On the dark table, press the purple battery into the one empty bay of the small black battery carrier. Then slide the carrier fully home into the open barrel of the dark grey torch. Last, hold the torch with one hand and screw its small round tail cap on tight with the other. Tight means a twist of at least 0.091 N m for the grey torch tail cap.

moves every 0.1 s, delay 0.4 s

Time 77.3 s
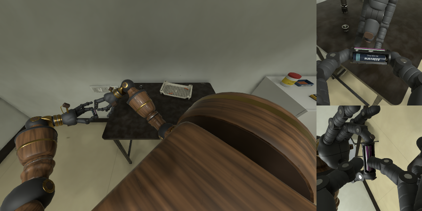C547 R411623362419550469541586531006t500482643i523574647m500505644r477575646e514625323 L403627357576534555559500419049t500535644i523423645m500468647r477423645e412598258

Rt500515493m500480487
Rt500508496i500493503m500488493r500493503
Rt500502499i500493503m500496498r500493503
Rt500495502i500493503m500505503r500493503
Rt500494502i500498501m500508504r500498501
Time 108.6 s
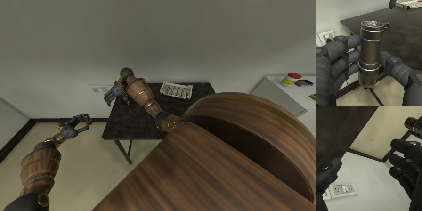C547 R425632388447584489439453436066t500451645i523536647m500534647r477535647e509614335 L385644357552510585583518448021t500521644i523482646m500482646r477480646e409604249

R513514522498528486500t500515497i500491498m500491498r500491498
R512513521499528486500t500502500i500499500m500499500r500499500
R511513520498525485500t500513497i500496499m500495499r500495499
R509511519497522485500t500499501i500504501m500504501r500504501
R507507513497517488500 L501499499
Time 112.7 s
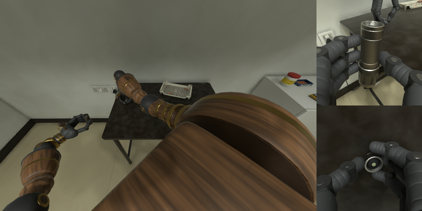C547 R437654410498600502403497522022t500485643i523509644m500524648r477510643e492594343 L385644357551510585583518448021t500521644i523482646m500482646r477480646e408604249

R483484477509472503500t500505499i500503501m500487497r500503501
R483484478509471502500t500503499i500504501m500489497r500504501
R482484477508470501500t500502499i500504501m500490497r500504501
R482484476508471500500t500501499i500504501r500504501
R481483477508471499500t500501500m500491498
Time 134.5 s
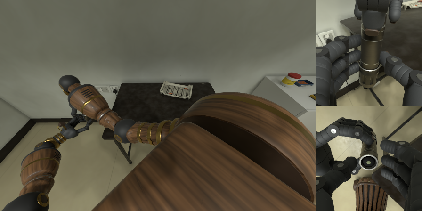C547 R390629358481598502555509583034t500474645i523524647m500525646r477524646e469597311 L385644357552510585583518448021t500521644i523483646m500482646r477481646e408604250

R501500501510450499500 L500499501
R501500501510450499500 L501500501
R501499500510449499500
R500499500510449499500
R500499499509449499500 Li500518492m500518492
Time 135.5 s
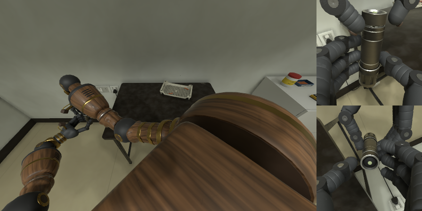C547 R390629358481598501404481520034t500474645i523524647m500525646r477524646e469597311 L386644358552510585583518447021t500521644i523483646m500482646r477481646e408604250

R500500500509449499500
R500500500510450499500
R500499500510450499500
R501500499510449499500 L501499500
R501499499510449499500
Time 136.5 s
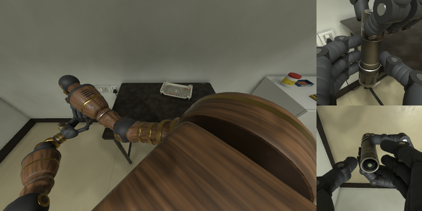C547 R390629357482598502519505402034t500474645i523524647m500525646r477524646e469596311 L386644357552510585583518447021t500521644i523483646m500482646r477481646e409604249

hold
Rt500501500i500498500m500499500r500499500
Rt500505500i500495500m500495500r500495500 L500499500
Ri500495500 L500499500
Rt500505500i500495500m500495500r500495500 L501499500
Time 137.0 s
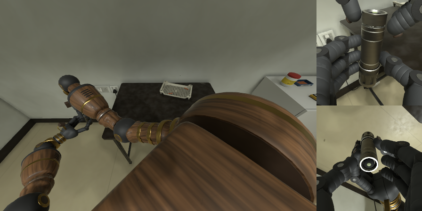C547 R390629357482598502565513425034t500474645i523524647m500525646r477524646e469596311 L385644357551510585583518448021t500521644i523483646m500482646r477481646e409604249

R501499500t500505500i500496500m500495500r500496500
Rt500504499m500498500r500499500
Rt500511496i500495498m500495498r500496498
Rt500517493i500493497m500491497r500493497 L500499500
R500500500500501500500t500517493i500493497m500490496r500493497
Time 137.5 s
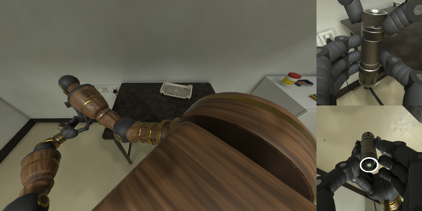C547 R390629357482598502565513425026t500477645i523519647m500521646r477520646e469596311 L385644357552510585583518448021t500521644i523483646m500482646r477481646e409604249

R501499500497516500500t500517493i500494498m500487496r500493498
R501499499493536500500t500515494i500496499m500485495 Li500516493m500517493r500520492
R501499499491547501500
R501499499490551501500i500498500m500484495
R501499499490551501500t500514495
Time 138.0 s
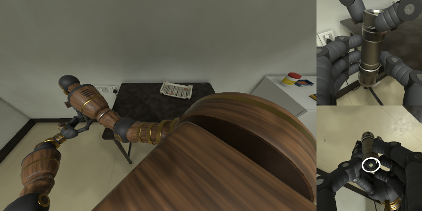C547 R390629358482598502564513425022t500481644i523513645m500521647r477514644e469596311 L386644357552510585583519447021t500521644i523483646m500483645r477481647e409604249

R500499500490551501500t500513495
R500499499490551501500t500511496i500501500r500500501 L501499500
R501498499491551501500t500509497i500502501m500487497r500501501 L501499500
R501499501491551501500t500508497m500488497r500502501 L501500501
R500500502490551501500t500507498i500502501m500489497r500502501
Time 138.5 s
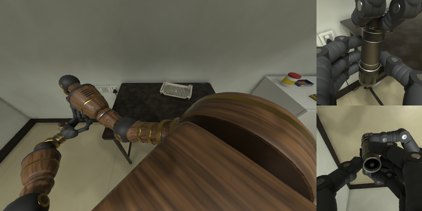C547 R390629357482598501487499401022t500483644i523508643m500522647r477509643e469596311 L386644357552510585583519447021t500521644i523483646m500483645r477481647e409604249

R500499501490551501500t500505498i500503501r500503501
R501499500490551501500t500504499m500490497 L501499500
R501499500490551501500r500502501
R500499500490551500500m500489497
R499499499490550500500t500506498m500489497 L499500498
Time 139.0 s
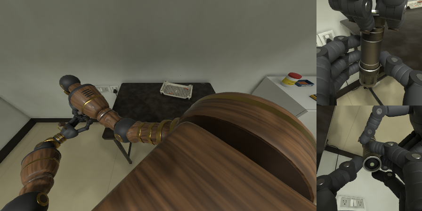C547 R390629358481598501412484456022t500483644i523509644m500523647r477510644e469597311 L386644358552510585583518447021t500521644i523482646m500482645r477481646e408603250

R500499499491550501500t500507498m500488497
R501500500491551501500m500489497
R501499500490551501500t500506498m500491498 L500499499
R501499500490551501500m500492498
R501499500490551500500t500505498r500501500
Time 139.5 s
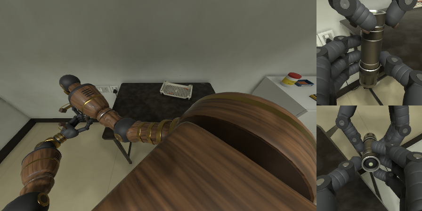C547 R390629357481598501415483550023t500481645i523511645m500521647r477512645e469596311 L386644358552510585583518447021t500521644i523482646m500482645r477481646e408604250

R501499500490551500500i500501500
R501499500490551501500t500504499i500501501
R501499500491551501500t500505498m500491497
R501499500490551500500t500507498m500490497r500499500
R501499499490551501500m500491498
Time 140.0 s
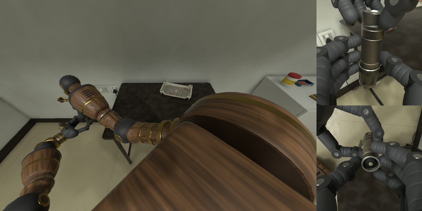C547 R390629357481598501493497600023t500481645i523511645m500521647r477513645e469597311 L386644357552510585583518447021t500521644i523482646m500482645r477481646e409604249

R501499499490551501500m500492498
R501499499490550500500t500507498r500501500
R501499499490550500500t500506498m500494498
R501499499490551501500t500505498i500501500
R501500499492543501500
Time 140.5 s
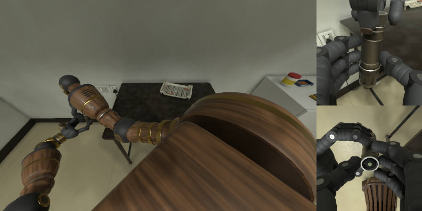C547 R390629358481598502578514561023t500480645i523513646m500520647r477513645e469597311 L386644357552510585583519447021t500521644i523483646m500483645r477481646e409604249

R501499499496523500500
R501498499499507500500t500507498m500493498
Rt500510497i500498499m500492498r500498500 L499499500500500500500
Rt500511496i500497499m500491497 L499500500
R500499499 L499499500
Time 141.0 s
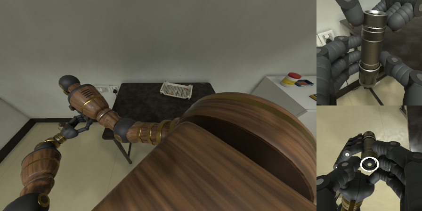C547 R390629358481598502595519474023t500479645i523513646m500520647r477514645e469597311 L386644357552510585583519447021t500521644i523483646m500483645r477481646e409604249

Rt500506498i500499500m500494498
Rt500501500i500501501m500499500r500501500
Rt500498500i500503500m500501500r500503500
R502500500t500497500i500505500m500503500r500504500
Rt500496500i500506500m500504500r500505500
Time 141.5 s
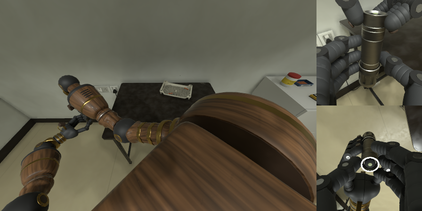C547 R390629358482598502593518467022t500480645i523511645m500520647r477512645e469596311 L385644357552510585583519447021t500521644i523483646m500483645r477481646e408604250

Rt500495500i500509501m500506500r500508501
Ri500508501m500502500r500508501
R500499500i500506501
Rt500500499i500504500r500504500
hold
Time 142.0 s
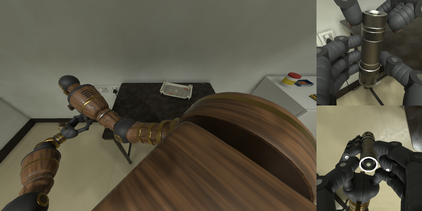C547 R390629358482598502593518468029t500476646i523515645m500523647r477515645e469597311 L385644357552510585583519447021t500521644i523483646m500483645r477481646e408604250

hold
R501500499i500501500
R501501499501492500500
R500501499505473499500
R500500500508458499500 Lt500469484i500516494m500516494
R500499499509452500500
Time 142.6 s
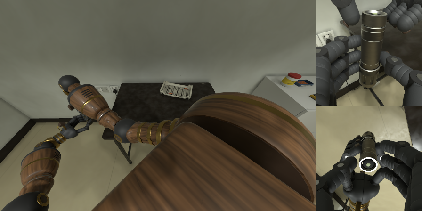C547 R390629358482598502593518468034t500474645i523524646m500525647r477524646e469597311 L385644357552510585583519447021t500521644i523483646m500483645r477481646e408604250

R501499500509451500500
R501499500510451499500
R501499500510452499500
R500500499509452499500
R500500499509451499500
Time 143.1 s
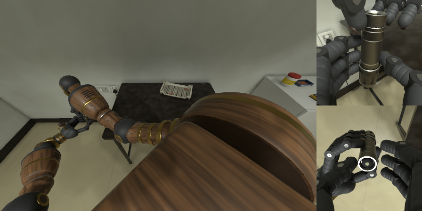C547 R390629357481598502593517531034t500474645i523524646m500525647r477524646e469597311 L386644357552510585583519447021t500521644i523483646m500482645r477481646e408604250

R501499499509451500500
R501499500509451500500 L500499500
R501500502510452499500 L500500501
R501500501510452499500
R500499500509451499500
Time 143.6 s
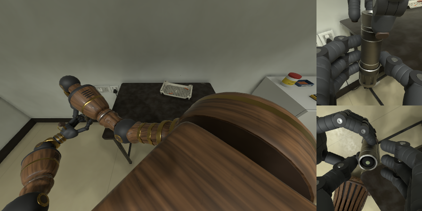C547 R390629357481598502530504595034t500474645i523524646m500525647r477524646e469597311 L385644357552510585583519447021t500521644i523483646m500482645r477481646e408604250

R500499499509451499500 L501499499
R500499499509451499500
R500499499509451500500 L500499499
R500499499510451500500
R500500500510451499500
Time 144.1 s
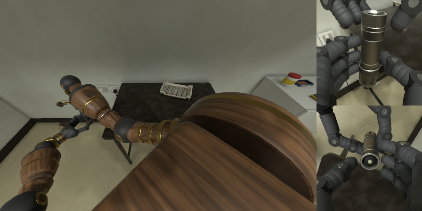C547 R390629358481598501443488581034t500474645i523524646m500525647r477524646e469597311 L386644358552510585583519447021t500521644i523483646m500482645r477481646e408602250

R500499500509452499500
R500499500509452499500
R501499499510451499500
R500499499510451499500
R500500500509451499500
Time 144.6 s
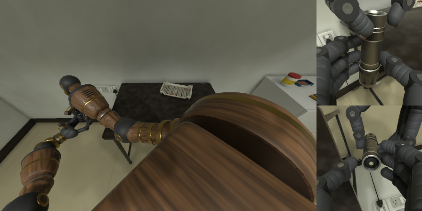C547 R390629358481598501402481500034t500474645i523524646m500525647r477524646e469597311 L385644357552510585583519447021t500521644i523483646m500482645r477481646e408604250

R500499500509451499500
R501499500509451500500
R501499499509452500500
R500500500510452499500
R500500500510451499500
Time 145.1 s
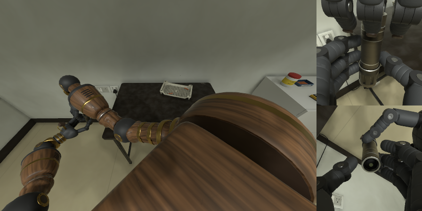C547 R390629358482598501442490419034t500474645i523524646m500525647r477524646e469596311 L385644357552510585583519447021t500521644i523483646m500482645r477481646e408604250

R500499500509451499500
R500499499509451499500
R500499499508462500500
R501500499504482500500
hold
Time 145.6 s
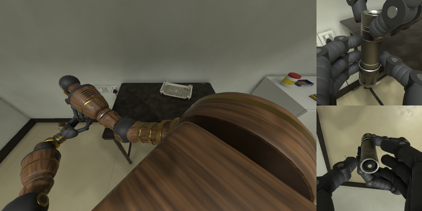C547 R390629358482598501530507405034t500474645i523524646m500525647r477524646e469597311 L385644357552510585583519447021t500521644i523483646m500482645r477481646e408604250

hold
R499499500500501498500t500504500i500497500m500494499r500497500
R498498499501500497500t500512500i500489500m500488499r500489500
R498498499501500498500t500504500i500499500m500498499r500499500
R500499499500504500500t500508497i500497499m500496498r500497499
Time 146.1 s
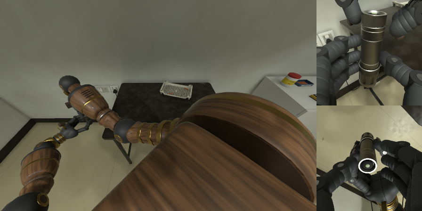C547 R390629357482598502567514427034t500474645i523524646m500525647r477524646e469597311 L385644357552510585583519447021t500521644i523483646m500482645r477481646e408604250

R500499499497522501500t500519491i500493497m500489496r500493497
R500500499493540501500t500529484i500485494m500482493r500486494
R501499500492548501500t500529485m500481493r500487495 L500500500
R501499500492550501500t500527486i500490497m500476492r500490497
R501498499492551501500t500524488m500473490
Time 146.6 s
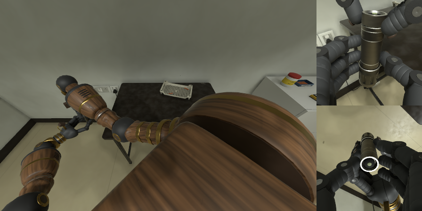C547 R389629357484599503562512423024t500479645i523519646m500520646r477519646e468595311 L386644357552510585583519447021t500521644i523483646m500482645r477481646e408604250

R501497499492551502500i500496500m500470489r500496500
R501498499492551502500m500468488r500497500 L500500500
R499499499492551501500t500522489i500498500m500467488 L499501500i500515495r500521491
R499499500492550501500i500498500 L499501500
R499498500492550502500
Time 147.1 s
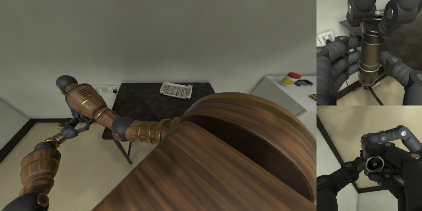C547 R389629357485599502476499403020t500487642i523504641m500525648r477504641e468594311 L386643357552509585583519447021t500521644i523484645m500482645r477480647e408604250

R500498500492551502500t500523488m500466487r500498500
R501499500492551501500
R502499500492551500500t500522489m500467488r500499500 Lt500470486i500519493
R501499500492551500500t500521490r500501500
R500499500492551501500t500519491i500501501m500468489r500502501
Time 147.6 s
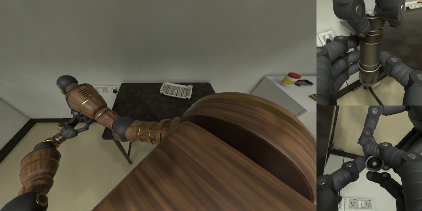C547 R389629357484599502408485464021t500487643i523501641m500525648r477501641e468595311 L385644357552509585583518447021t500520644i523482646m500482646r477481647e408603250

R501499500492551501500t500519491i500502501m500469489
R501499500492550501500t500518492i500503501m500472491r500503501
R501500501491550501500t500517492i500503501m500476492r500503501
R501500501491551501500t500515493i500503501r500503501
R501499500492551501500t500514494m500474491
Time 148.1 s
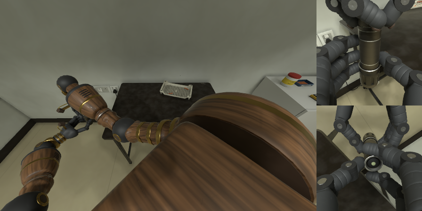C547 R389629357483599502419485557021t500486644i523501641m500524648r477501641e468595311 L386644357552510585583518447021t500520644i523481647m500482646r477482646e408603250

R501499500492550501500i500502501r500502501
R501499500491550501500
R501499500491550501500t500515493
R501500500493542501500
R501500500495532500500
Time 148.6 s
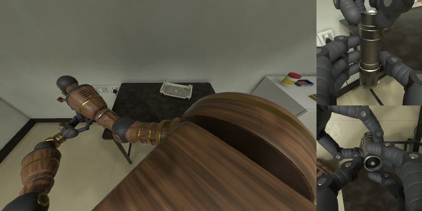C547 R389629357483599503501497600021t500485644i523505642m500523648r477504642e468596310 L386644358552511585583518447021t500521644i523482647m500482646r477482646e408604250

R502499499495527500500
R502499499495527501500
R502500500495527501500
R501499500496527500500
R501499500496527500500
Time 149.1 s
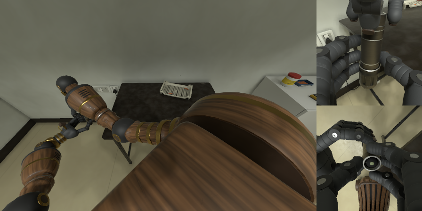C547 R389629357484599503570509570021t500483645i523505643m500522648r477505643e468595310 L386644357552511585583519447021t500521644i523483647m500483646r477482646e409604250

R501499499495526501500
R502499499495526501500t500518492 L499498499t500469485r500519493
R502499500496527500500
R501500501496527500500i500499500 L499499500
R502500502496526501500 L499499500
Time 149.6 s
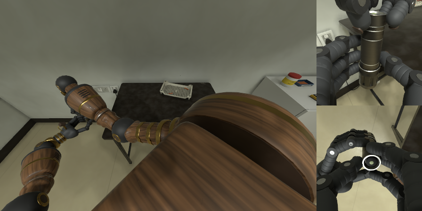C547 R389629357484599503595514527021t500483645i523505643m500522648r477505643e468595310 L386644357552511585582519447021t500521644i523483647m500483646r477482646e409603250

R502500502497517501500 L499499500
R502500501499507500500 Li500518491m500516494
Rt500514494i500501500m500475490 Lt500487495i500515493m500510497r500508498
R501500499 L499499498t500490496i500515494m500512497r500504500
Lt500490496i500515494m500513496
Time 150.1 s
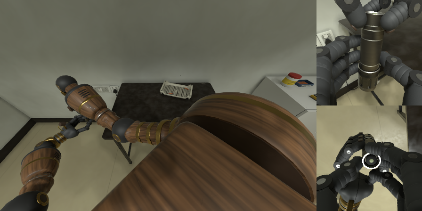C547 R389629357484599503596516479020t500484644i523504643m500522648r477505643e468595310 L386644358552511584582519446004t500511641i523488645m500489643r477490643e408603250

Rt500515495m500472489r500498500 Lt500488494i500510496m500515495r500503500
Lt500483490i500507498r500503500
R500500501t500516494i500499500 Lt500492494i500499500m500508497r500496502
Rt500514494i500500501m500477491r500499500 L500498500t500512503i500485504m500494501r500480506
Rt500512495i500501501m500478492r500501500 L500498500t500528506i500477504m500484501r500471506
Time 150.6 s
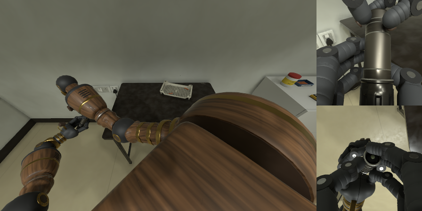C547 R390629357484599503596516476020t500485644i523505643m500523648r477505643e468595310 L386644357552510585583518447000t500502639i523499641m500490644r477502640e408603250

Rt500508497i500503501m500480493r500504501 Lt500530506i500476504m500484502
Rt500503499i500506502m500484495r500507502 Lt500529504i500482502m500486501r500482502
Rt500502499i500507502m500486496r500507502 Lt500515502r500491501
R500499499t500504499i500505502m500483495r500504502 Lt500505500i500496500
Rt500508497i500501500m500483494r500501500 Lt500499500
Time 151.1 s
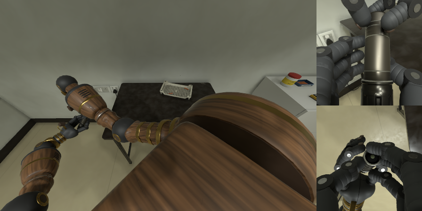C547 R389629357484599503596516477020t500485645i523505644m500522649r477505643e468595311 L385644357552510585583519447015t500515643i523484645m500481646r477484645e408603250

Rt500508497i500501500m500485495 L500499498497499502500t500497500
Rt500509497i500499500r500499500 L499498496494498504500t500498500
Rt500508497i500501500m500486495 L499498494492497505500
Rt500509497 L498496494491496507500
Rt500510496i500499500m500485495 L498496494489496508500
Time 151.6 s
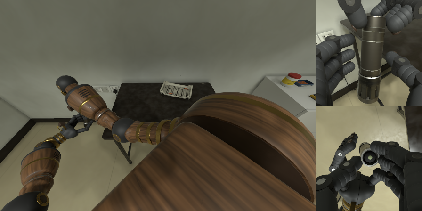C547 R389629357484599503596516477020t500481646i523511645m500519648r477511645e468595310 L385644357552511585583519447043t500533645i523471647m500471647r477472647e408603250

Rt500508497i500501500m500486495 L499496494489496507500
L499496494489496507500
Rr500501500 L499495494489496508500
L499494494489496508500
Rt500509497i500499500 L499494494489496508500
